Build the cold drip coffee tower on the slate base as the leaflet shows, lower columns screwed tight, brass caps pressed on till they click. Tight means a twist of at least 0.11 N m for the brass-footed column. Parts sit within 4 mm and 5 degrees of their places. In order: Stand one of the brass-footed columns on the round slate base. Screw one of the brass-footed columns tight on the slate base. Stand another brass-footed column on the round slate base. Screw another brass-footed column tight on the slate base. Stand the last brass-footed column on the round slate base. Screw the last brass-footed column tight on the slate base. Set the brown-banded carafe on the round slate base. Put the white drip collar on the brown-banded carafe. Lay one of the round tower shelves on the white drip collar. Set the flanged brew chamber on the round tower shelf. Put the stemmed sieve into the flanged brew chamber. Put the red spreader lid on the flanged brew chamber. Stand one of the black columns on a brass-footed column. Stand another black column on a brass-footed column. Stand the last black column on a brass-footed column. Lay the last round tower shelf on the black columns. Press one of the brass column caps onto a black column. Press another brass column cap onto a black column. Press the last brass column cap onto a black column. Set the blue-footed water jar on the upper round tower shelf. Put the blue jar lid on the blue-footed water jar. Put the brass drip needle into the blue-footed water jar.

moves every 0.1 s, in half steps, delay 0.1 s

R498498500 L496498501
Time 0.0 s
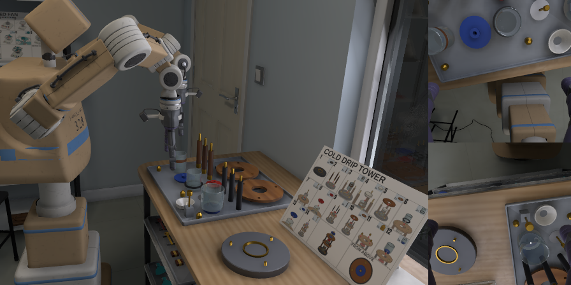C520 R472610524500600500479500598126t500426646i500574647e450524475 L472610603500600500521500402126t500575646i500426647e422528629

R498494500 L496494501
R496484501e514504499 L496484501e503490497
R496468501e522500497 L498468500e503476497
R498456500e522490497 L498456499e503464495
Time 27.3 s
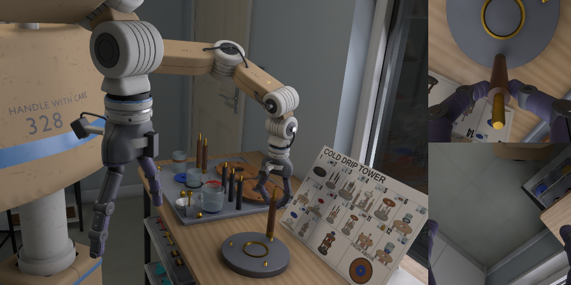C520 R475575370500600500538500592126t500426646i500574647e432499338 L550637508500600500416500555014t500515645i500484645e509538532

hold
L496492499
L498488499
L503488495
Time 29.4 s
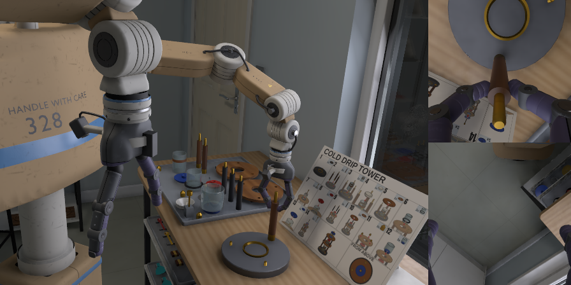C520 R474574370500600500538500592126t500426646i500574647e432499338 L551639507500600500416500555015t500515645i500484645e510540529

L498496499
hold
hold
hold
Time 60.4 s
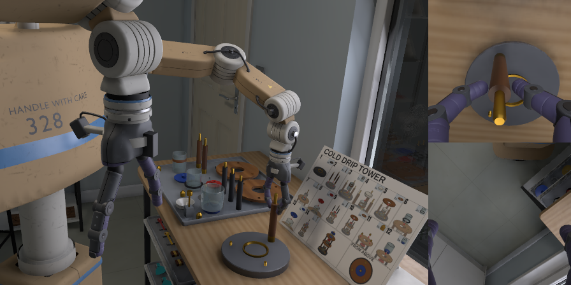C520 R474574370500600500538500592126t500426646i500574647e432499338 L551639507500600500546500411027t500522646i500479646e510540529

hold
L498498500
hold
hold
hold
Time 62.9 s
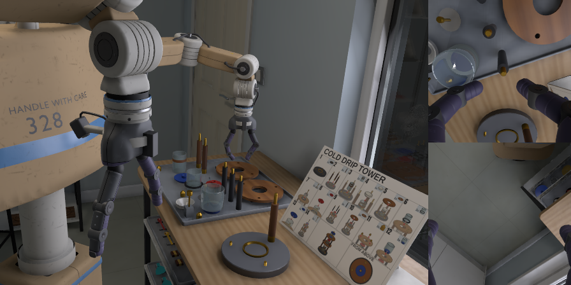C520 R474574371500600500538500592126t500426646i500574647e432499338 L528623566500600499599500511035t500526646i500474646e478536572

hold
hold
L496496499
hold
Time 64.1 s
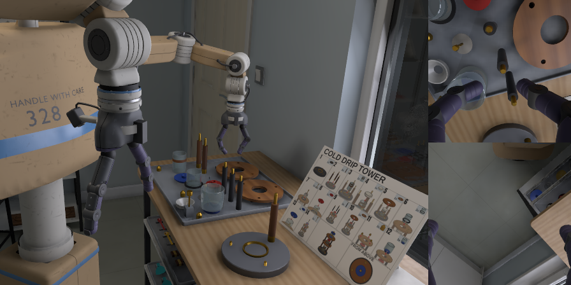C520 R468574385500600500538500592126t500426646i500574647e427499350 L521623581500600500599500512035t500526646i500474646e472536585

B462537500
B459540501
B458541501
B458542500
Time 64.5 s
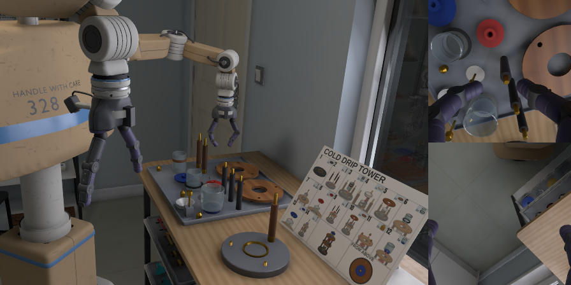C520 R460575405500600500538500592126t500426646i500574647e419499370 L513623602500600500599500513035t500526646i500474646e464536604

B459540500
B460539501
B462537501
B466533500
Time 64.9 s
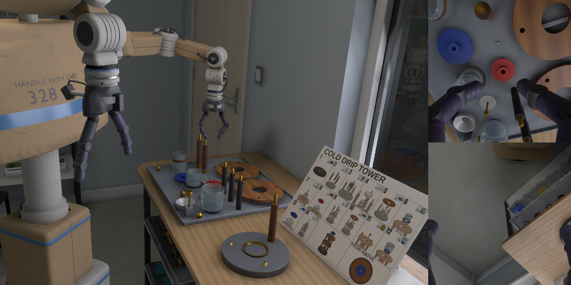C520 R450574429500600500538500592126t500426646i500574647e407499396 L502623626500600500599500513035t500526646i500474646e453536631

B470529500
B475524500
B480520500
B486514500
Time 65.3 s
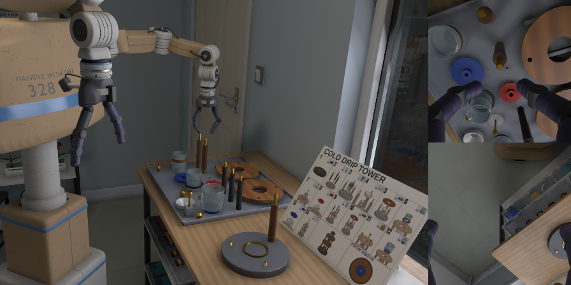C520 R444574442500600500538500592126t500426646i500574647e402499408 L497623638500600500599500513035t500526646i500474646e448536642

B492507500
hold
hold
hold
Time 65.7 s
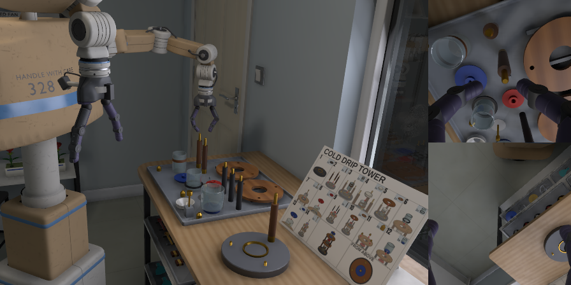C520 R442575445500600500538500592126t500426646i500574647e400499413 L495623642500600500599500513035t500526646i500474646e446536647

hold
hold
hold
hold
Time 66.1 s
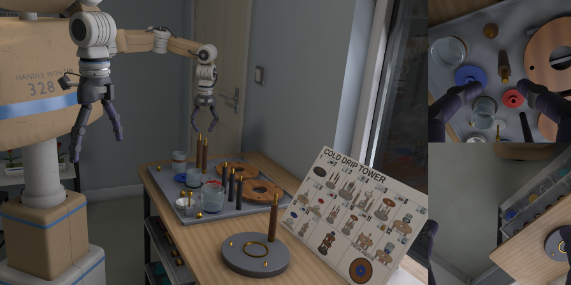C520 R442574445500600500538500592126t500426646i500574647e400499413 L495623642500600500599500513035t500526646i500474646e445536647

hold
L505502488
L510510483
L509508486
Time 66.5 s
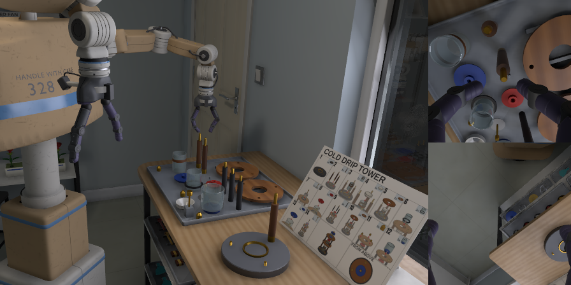C520 R442574445500600500538500592126t500426646i500574647e400499413 L496624641500600500599500513035t500526646i500474646e446536647

hold
hold
hold
L498514500
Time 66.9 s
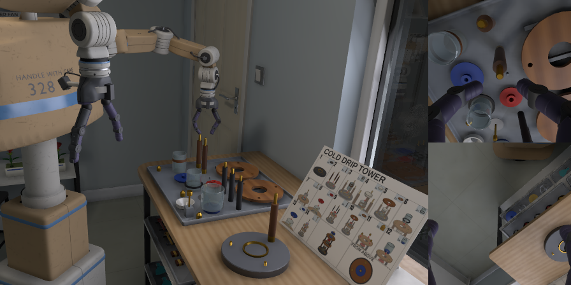C520 R442574445500600500538500592126t500426646i500574647e400499413 L497625640500600500599500513035t500526646i500474646e448536645

L498532500
L498544500
L498544499
L496546499
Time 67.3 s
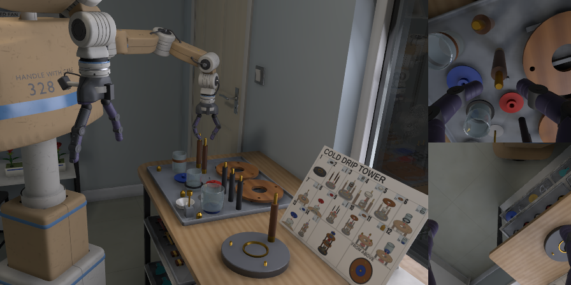C520 R443574445500600500538500592126t500426646i500574647e400499413 L498634640499600500599501513035t500526646i500474646e450538644

L496544499
L496538499
L498530499t500494500i500506500
L498518499t500488500i500512500
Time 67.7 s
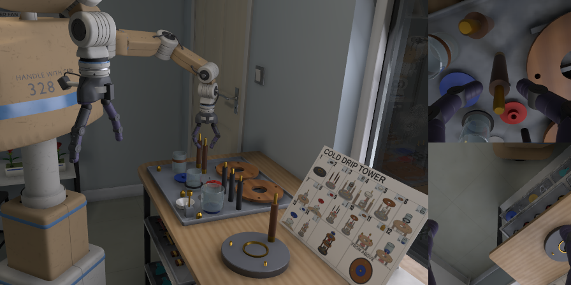C520 R442574445500600500538500592126t500426646i500574647e400499413 L497642640499600500599501513035t500526646i500474646e452540642

Lt500488500i500512500
Lt500497500i500502500
Lt500493497i500512495
Lt500483491i500527486
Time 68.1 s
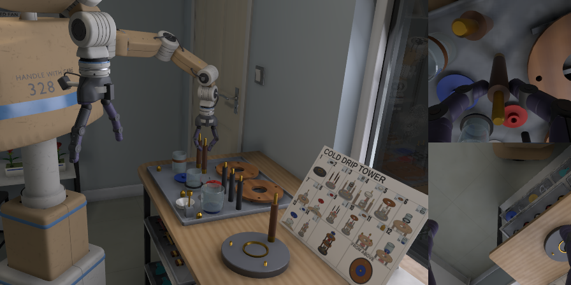C520 R442574445500600500538500592126t500426646i500574647e400499413 L497644640500600500599500513018t500517646i500482647e453541642

Lt500474486i500538477
L498492499i500537478
L497468497t500475487
L498442492500494500500
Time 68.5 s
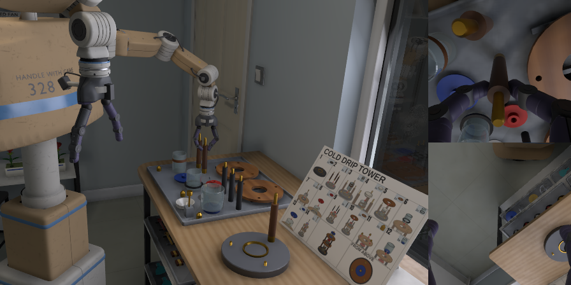C520 R443574445500600500538500592126t500426646i500574647e400499413 L497643640500600500599500513015t500515645i500484646e453541642

L499428469500474500500
L502430440500452500500
L507444414500432500500
L509462399500420502500
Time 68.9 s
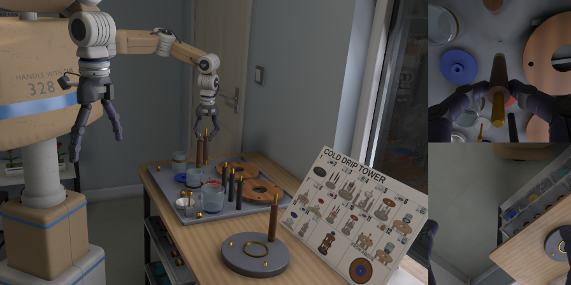C520 R442574445500600500538500592126t500426646i500574647e400499413 L498630632501600500594499535015t500515645i500484646e450538644

L510476395500416502500e546490460
L511476391500412502500e552490451
L510474393500414500500e549486447
Re502500501 L508474393498414500500e550480443
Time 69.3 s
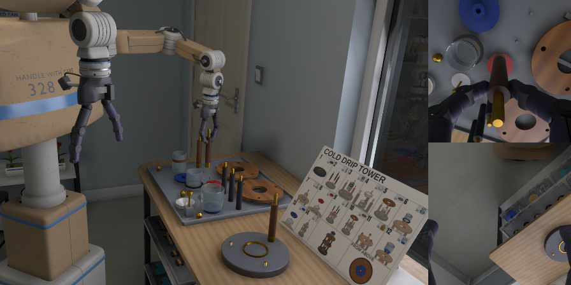C520 R443575445500600500538500592126t500426646i500574647e400499413 L501625611500600501558499581015t500515645i500484646e458536637

L508474393498412500500e549474439
L508476395498412500500e548474431
L510474393500412500500e546474425
L510474393500412500500e544476416
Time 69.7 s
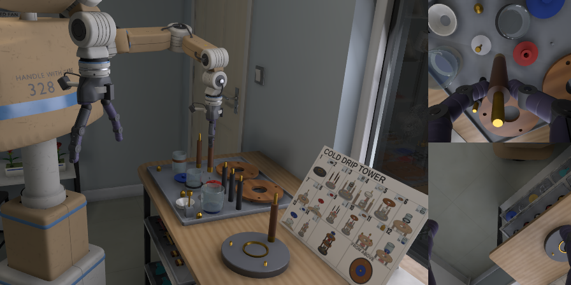C520 R442574445500600500538500592126t500426646i500574647e400499413 L504621589500600500500500600015t500515645i500484646e468531625

L510476395500412500500e538476415
L510474395498414499500e532478410
L506478410498426500500e523488425
L505480425498438500500e517488432
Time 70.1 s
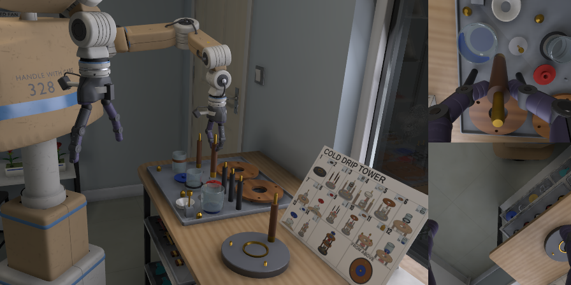C520 R443574445500600500538500592126t500426646i500574647e400499413 L506616568500600500444500583015t500515645i500484646e475526609

L500488457500462500500e509488453
L499492486e503492479
Le501502496
hold
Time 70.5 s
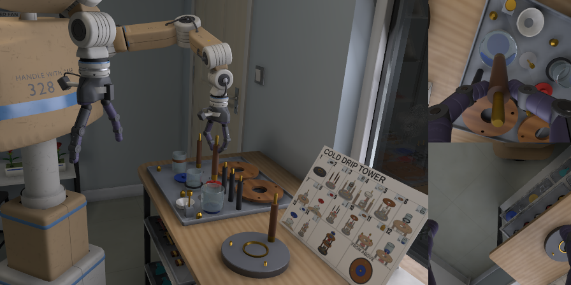C520 R442575445500600500538500592126t500426646i500574647e400499413 L507615560499600500427499568015t500515645i500484646e477524599

hold
hold
B503497500
B508493500
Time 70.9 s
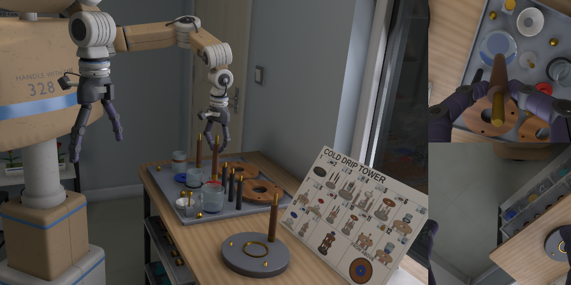C520 R442574445500600500538500592126t500426646i500574647e400499413 L507615560499600500427499568015t500515645i500484646e477524600

B513487500
B519482500
B524477499
B529472499
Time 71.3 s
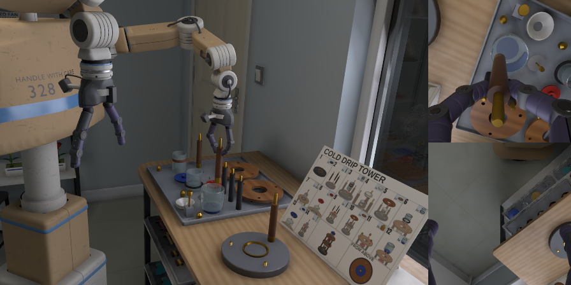C520 R446574437500600500538500592126t500426646i500574647e403499406 L511615552499600500427500568015t500515645i500484646e480524593

B533468499
B537465499
B540462499
B543459499
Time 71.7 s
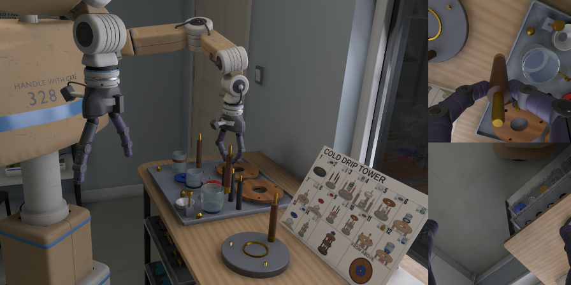C520 R453574419500600500539500592126t500426646i500574647e410499390 L519615534499600500427500568015t500515645i500484646e488524576

B543459499
B544457499
B543458499
B543459499
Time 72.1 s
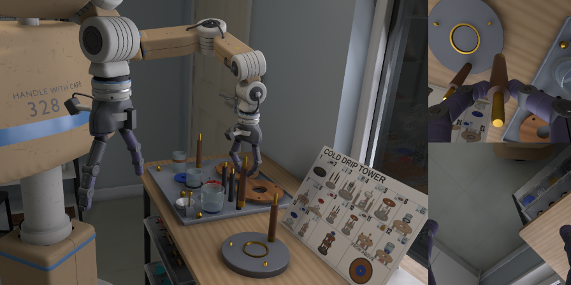C520 R463574396500600500539500592126t500426646i500574647e419499368 L529615511499600500427500569015t500515645i500484646e498524554

B540462499
B539463499
B534468499
B531470500
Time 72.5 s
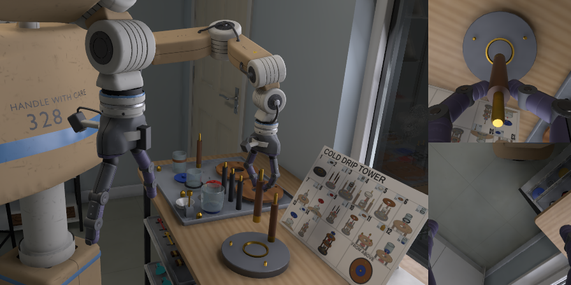C520 R473575373500600500539500592126t500426646i500574647e430499342 L539615488499600500427499569015t500515645i500484646e509524528

B525475500
B520481500
B514487499
B509491499
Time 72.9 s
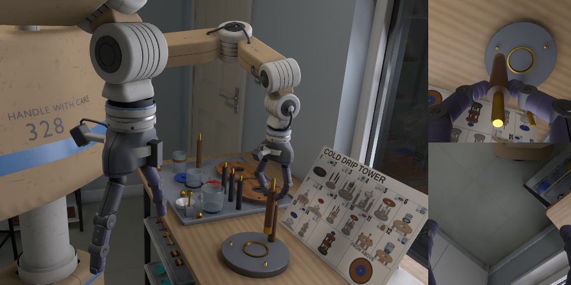C520 R477575362500600500539500592126t500426646i500574647e434499332 L543615477499600500427499569015t500515645i500484646e513524519

hold
hold
hold
L495518503
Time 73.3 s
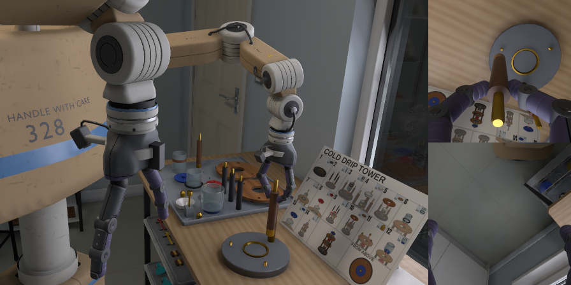C520 R478574361500600500539500592126t500426646i500574647e435499329 L544615475499600500428500569015t500515645i500484646e514524516

L493542504
L491566506
L491574506500498498500
L493566504
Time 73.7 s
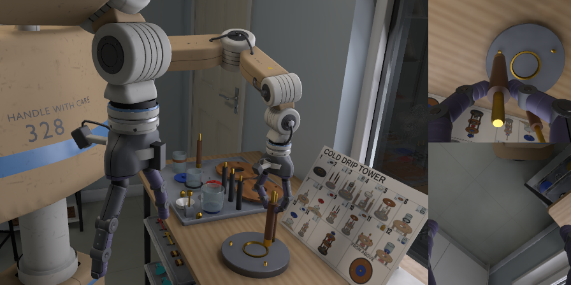C520 R478575361500600500539500592126t500426646i500574647e435499329 L543625476499600500428499569015t500515645i500484646e515529515

L494550501
L496524499
hold
hold
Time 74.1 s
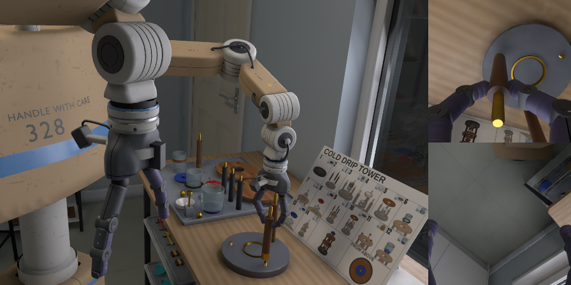C520 R478574361500600500539500592126t500426646i500574647e435499329 L543634477500600500427500568015t500515645i500484646e516536514

L496496501
hold
L498502499
L500506498
L500508498
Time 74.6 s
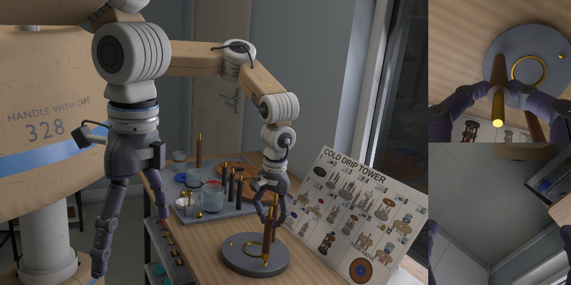C520 R478574361500600500539500592126t500426646i500574647e435499329 L543634477500600500427500568015t500515645i500484646e516536515

L498506499
L496506499
L496508499
L498508499
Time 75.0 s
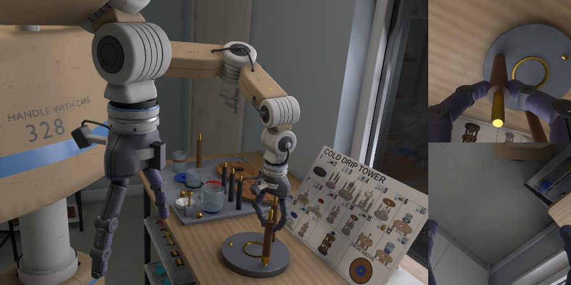C520 R478574361500600500539500592126t500426646i500574647e435499329 L543637476500600500427500568015t500515645i500484646e516537514

L498506500
L496504501
hold
hold
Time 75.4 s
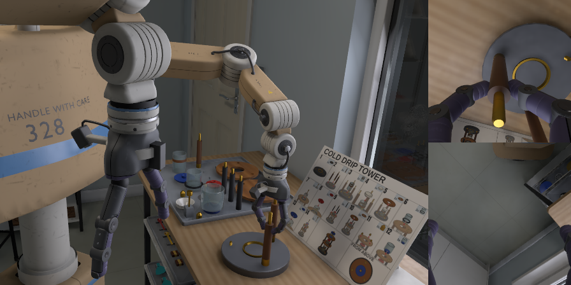C520 R478574361500600500539500592126t500426646i500574647e435499329 L543639476500600500427500568015t500515645i500484646e516539513

L498496499
hold
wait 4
L497496497500546500500t500477489i500533482
L495496497500594500500t500479490i500531484
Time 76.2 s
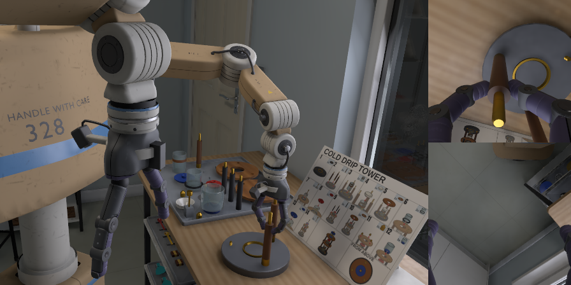C520 R478574361500600500539500592126t500426646i500574647e435499329 L543639476500600500428500570015t500515645i500484646e516539513

L495496497500618500500t500481491i500529486
L495496497500616500500t500482492i500527487
L495496497500616500500i500526488
L495496497500618500500t500483492e502500491
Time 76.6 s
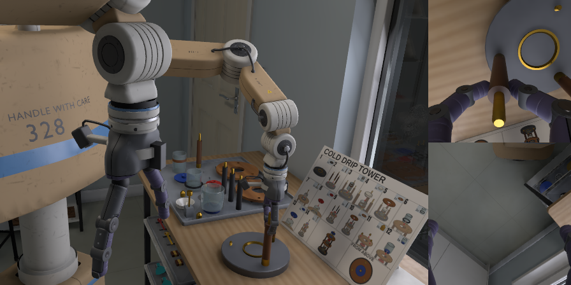C520 R478574361500600500539500592126t500426646i500574647e435499329 L543639476500600500501500600015t500516645i500484646e516536512

L496498499500618500500i500525489e501508496
L496498499500618500500i500524489
L496498499500620500500t500483493e503504493
L494496499500620500500
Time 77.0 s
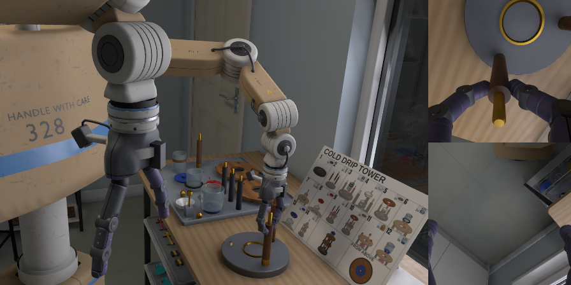C520 R478574361500600500539500592126t500426646i500574647e435499329 L543639476500600500575500567015t500516645i500484646e516535511

L494496499500618500500t500484493i500523490e499506496
L496498499500616500500
L496498499500616500500e502502491
L496498499500620500500e501508494
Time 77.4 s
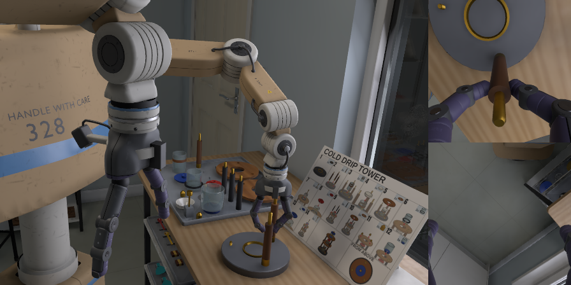C520 R478574361500600500539500592126t500426646i500574647e435499329 L543639476500600500599500489015t500516645i500484646e516535511

L496498499500618500500i500522490
L496498499500616500500e502502491
L496498499500618500500e501506494
L496498499500616500500t500485494i500522491
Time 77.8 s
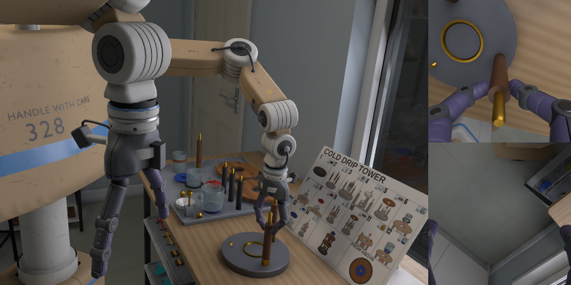C520 R478574361500600500539500592126t500426646i500574647e435499329 L543639476500600500558500419015t500516645i500484646e516535511

L496498499500618500500e503504493
L496498499500618500500t500488495i500517493
L496498501500616500500t500496499i500506498e501504496
L496498501500602500500t500501500i500499500e501508498
